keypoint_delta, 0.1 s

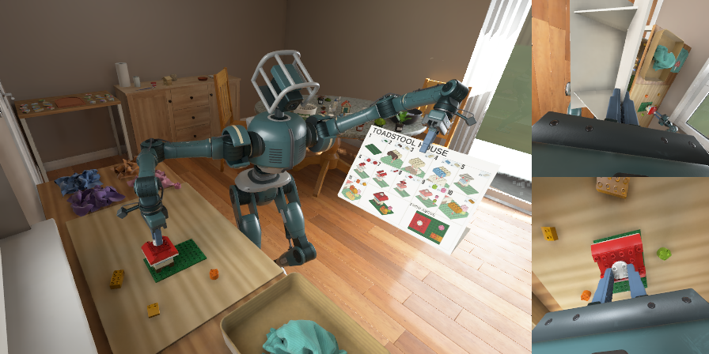R -345 692 756, 0 100 0, -61 0 79, 25. L 550 398 905, -37 87 -33, -64 -50 -58, 3. Base. Camera 828, 2 50 87, 100 -3 0

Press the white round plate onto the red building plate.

R499506500495500509508500491 L500499501503502501497498496 B500500500
